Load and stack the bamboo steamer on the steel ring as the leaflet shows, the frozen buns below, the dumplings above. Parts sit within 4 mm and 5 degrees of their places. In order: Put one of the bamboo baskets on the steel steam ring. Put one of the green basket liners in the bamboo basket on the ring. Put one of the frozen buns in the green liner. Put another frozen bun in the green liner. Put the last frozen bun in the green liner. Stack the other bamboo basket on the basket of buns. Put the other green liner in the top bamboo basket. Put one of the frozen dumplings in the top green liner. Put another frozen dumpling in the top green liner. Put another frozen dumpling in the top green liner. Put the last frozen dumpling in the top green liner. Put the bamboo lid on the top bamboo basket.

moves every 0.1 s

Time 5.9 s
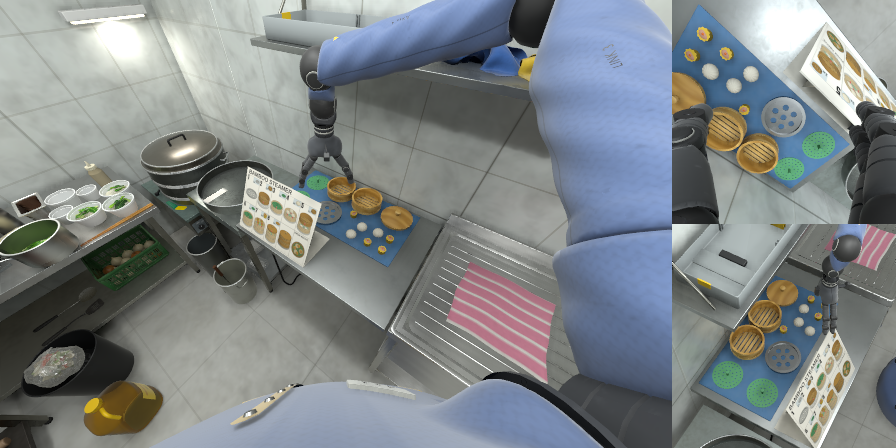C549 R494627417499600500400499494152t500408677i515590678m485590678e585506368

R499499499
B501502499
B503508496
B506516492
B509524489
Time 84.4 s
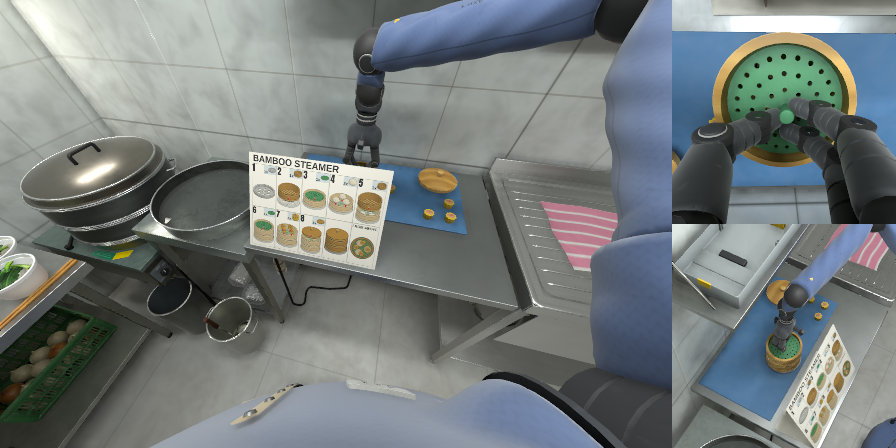C549 R525620422497600501405497530000t500488676i515514679m485506676e612503360

R499517499e498511505
R499515498e498509504
R499510498
R498506499
R498502500
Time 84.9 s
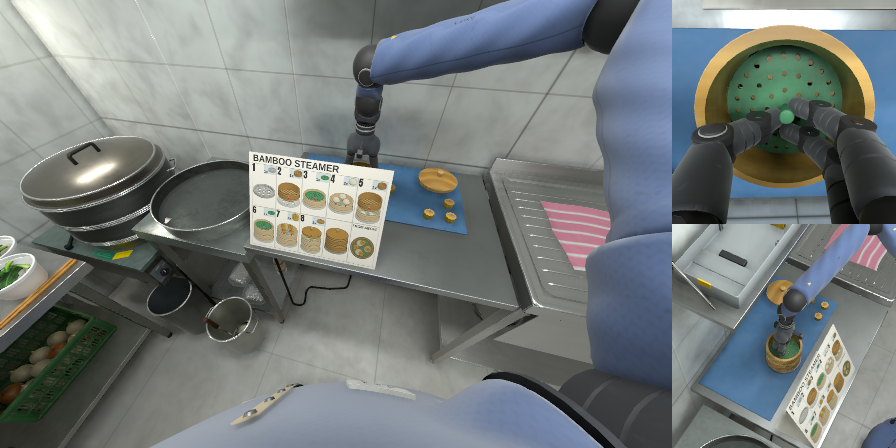C549 R524628422497600501405496530000t500488676i515513679m485506676e611507361

R499500499
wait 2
Rt500504499i500493498
Rt500501499i500497499
Rt500499500i500501500m500501500
Rt500498500i500502500m500503500
Rt500497500i500504500m500504500
Rt500495500i500505500m500505500
Rt500487500i500511499m500513501
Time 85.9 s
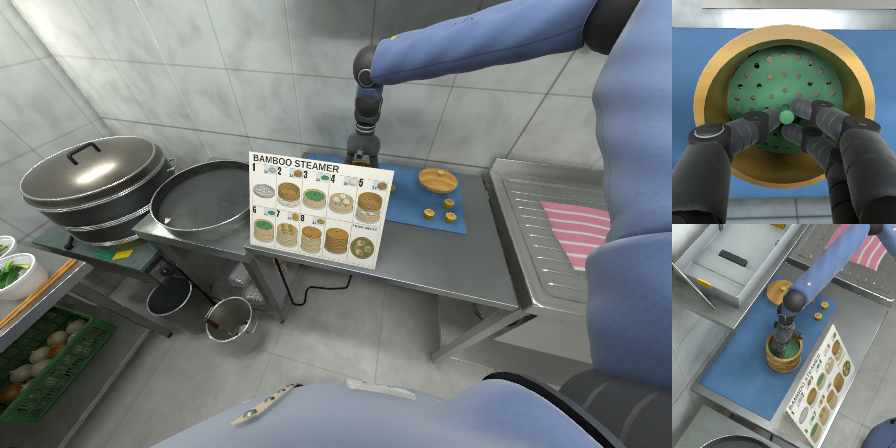C549 R525628422497600502405496530005t500485676i515517678m485509676e611507361

Rt500486501i500511500m500513502
R499499499t500487501i500506500
Rt500491501i500501500m500505501
Ri500498500
hold
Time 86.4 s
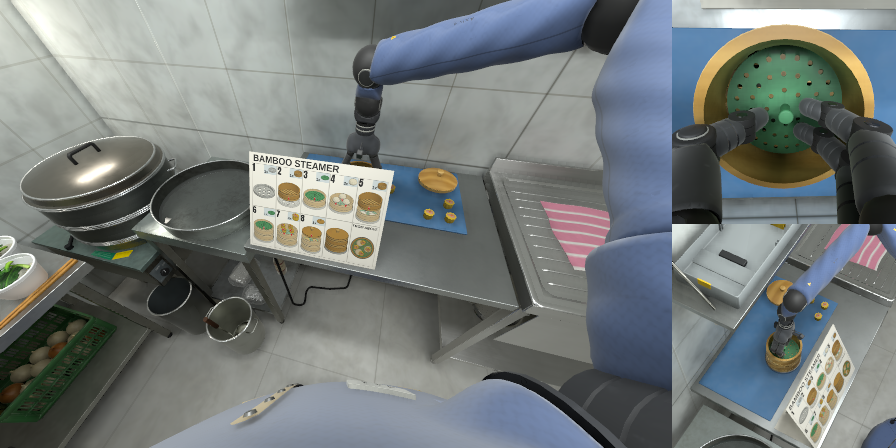C549 R524628422497600502405496530030t500471676i515526678m485522678e611507362

Rt500499501m500501500
Rt500500501i500499500
Rt500501501
R499499499t500496500i500505500m500506500
R499492499t500495500
R499484499t500495500
R499474499t500501500
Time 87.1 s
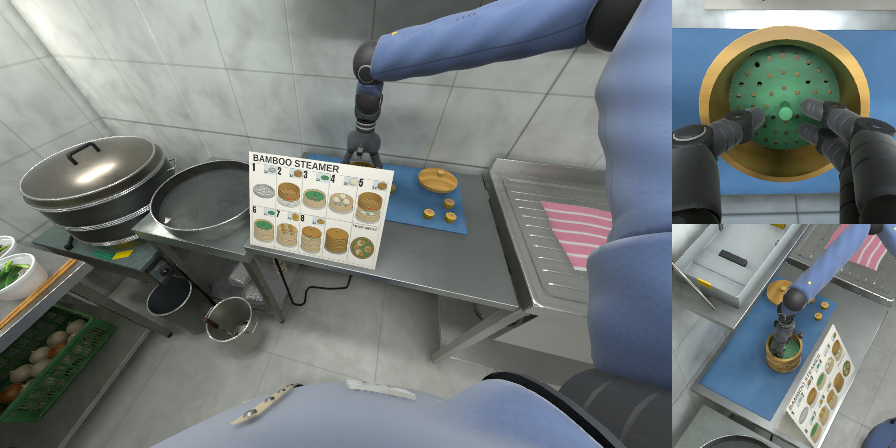C549 R525625422497600502405496530039t500466677i515528678m485528678e612505361

R500469498
R509466494500499500500t500503500e508482489
R521467489500497499500
R535479482499496499500
R543493479499495499500
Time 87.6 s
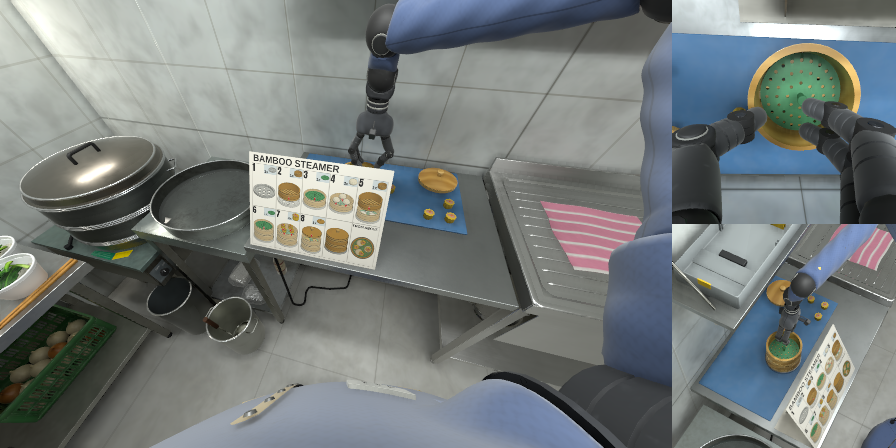C549 R531610419497600502404497527037t500469677i515529678m485529678e621496353

R546504478500495500500e539503479
R547509478499494499500
R546512478499493499500
R544513478499493499500
R544516478499493499500e536512477
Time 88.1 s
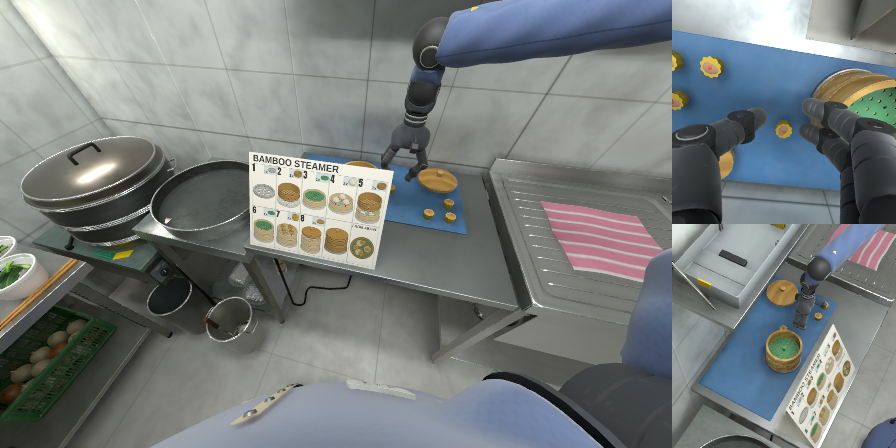C549 R559615407498600501401498514037t500469677i515529678m485529678e642500340

R544519478500494499500e533512477
R542521479500494499500e532516478
R540523480499494499500e530518479
R536526482499495499500e526519482
R530527485500496499500e522519485
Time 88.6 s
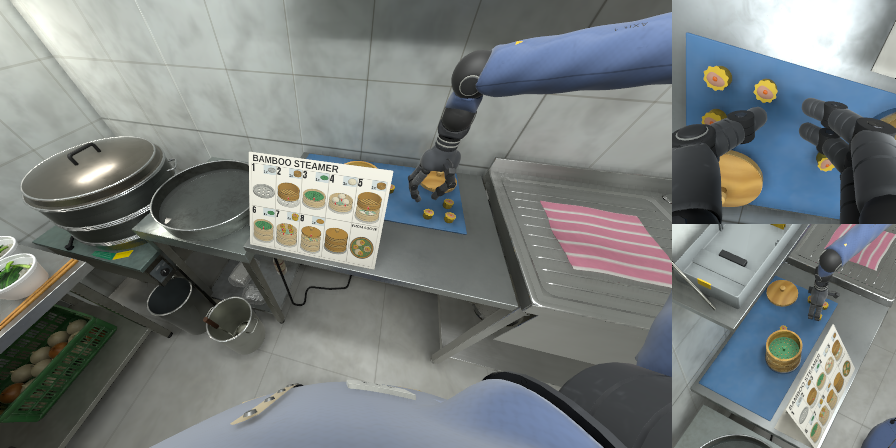C549 R582628397498600500400498503037t500469677i515529678m485529678e660508328

R519523490500497499500e513515492
R509519493
R502510497
hold
hold
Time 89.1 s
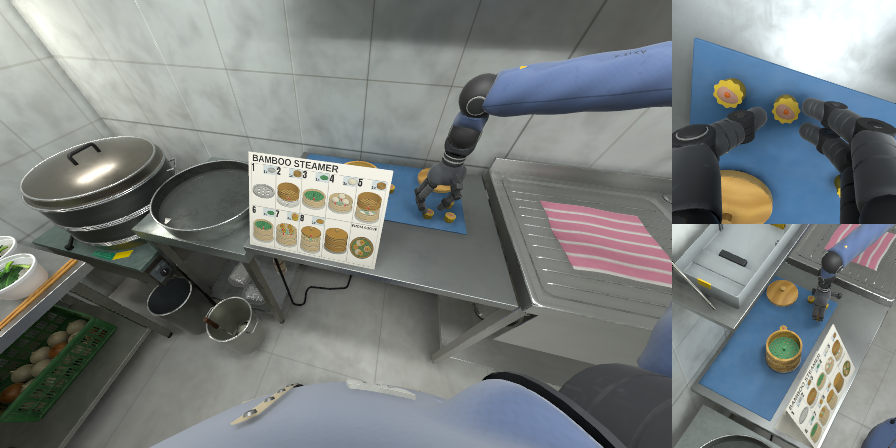C549 R588637394499600500400499500037t500469677i515529678m485529678e663512326

hold
R499503499
R499508500
R499511500501500499500
R499511499
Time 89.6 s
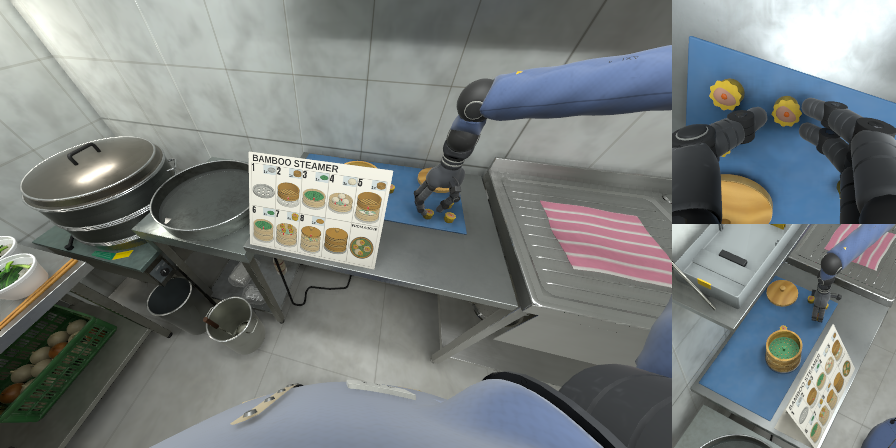C549 R588640394499600500400499501037t500469677i515529678m485529678e663514327

R498508498
R499504499
R499501499
hold
hold
Rt500505500i500495500m500496500
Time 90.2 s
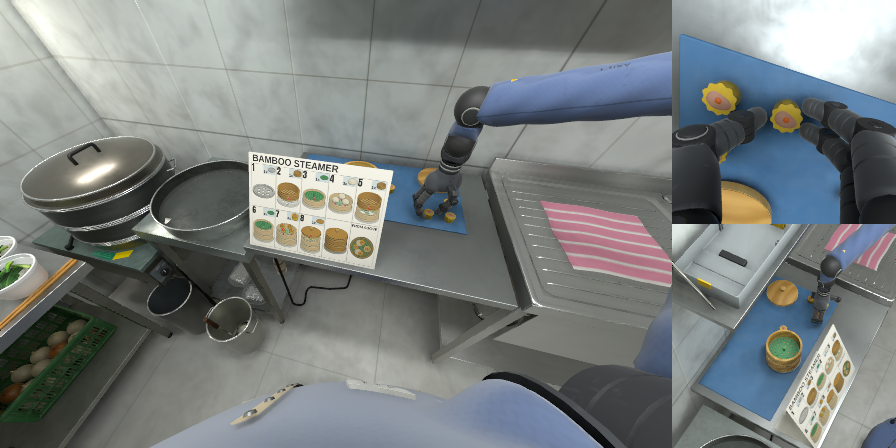C549 R588643394500600501400500500037t500469677i515529678m485529678e663516328

Rm500495500
Rt500505500i500495500m500495500
Rt500505500i500495500m500495500
Rt500501500i500494500m500499500
Rt500503499i500498499m500498499
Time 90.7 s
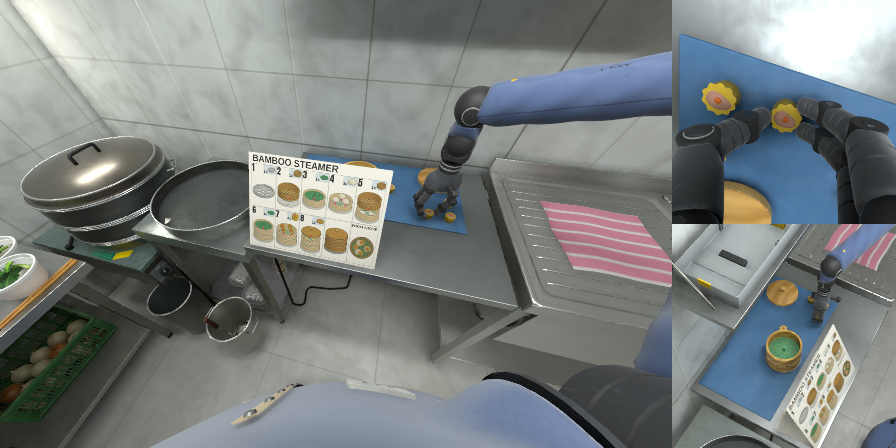C549 R588643394500600501400500500027t500474677i515523679m485524679e663516328

Rt500506497i500496498m500496498
Rt500508497i500496498m500495498
R499497499t500506498m500496499
R498490500
R494482502e498490499
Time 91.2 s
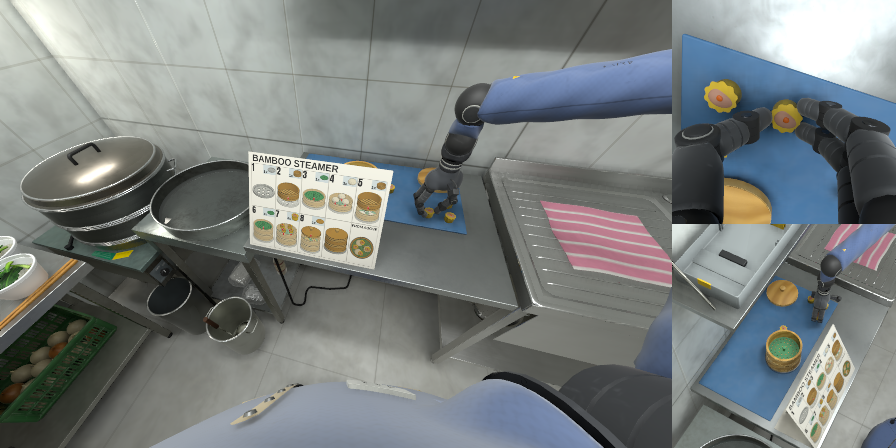C549 R587641394500600501400500501026t500475676i515523678m485524678e663515328

R484474507502500500500
R472468514504500499500
R464467518506500499500
R462468520507501499500m500495499e477482515
R461469521507501499500i500495498e476481515
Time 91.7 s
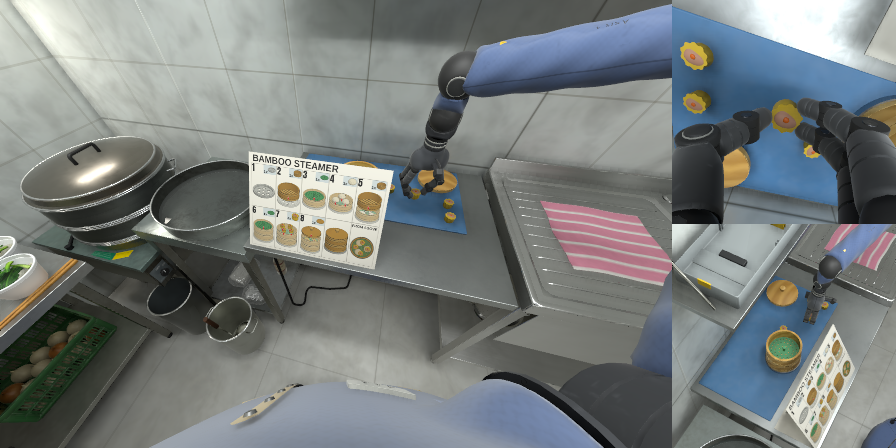C549 R571625403501599510400501501026t500475676i515523678m485524678e653505333

R460469521508501499500t500506498e476483515
R459471521509501500500e475485515
R458473521510501500500e473485515
R457474522510501499500t500507498e470486516
R456476523509501499500m500495498e467488518
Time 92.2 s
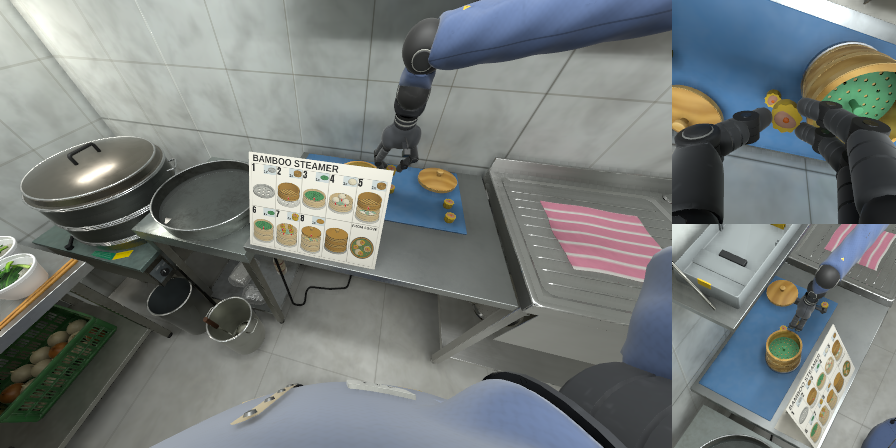C549 R549610416503596526400502504026t500475676i515523678m485524678e637495342

R456480523509500500500i500494498e466490518
R456485523508500500500m500494498e465492518
R458495522507500500500
R464505519506500500500
R476513512505500500500
